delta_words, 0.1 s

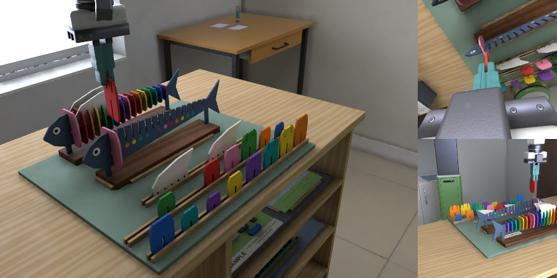R -193 234 677, 0 100 0, 82 0 57, 3. Camera 1259, -1 48 88, 100 2 0

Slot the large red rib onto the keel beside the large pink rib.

R left 7 down 8 away 12 ccw 9 close 3
